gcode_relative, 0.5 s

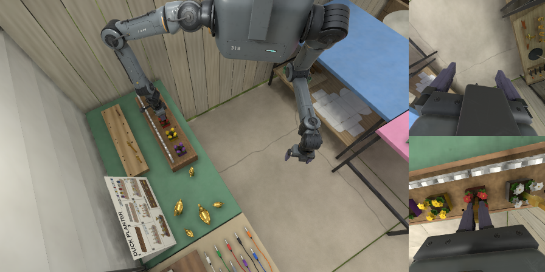R 121 -488 929, -2 3 -100, -77 -64 0, 13. L 300 299 977, 0 0 -100, 0 -100 0, 94. Base. Camera 809 -29 2117, -45 -13 -89, -18 98 -6

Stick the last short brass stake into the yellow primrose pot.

T1 G91 G1 X0.0 Y0.0 Z0.0 A0.0 B0.0 C0.0 S32.3
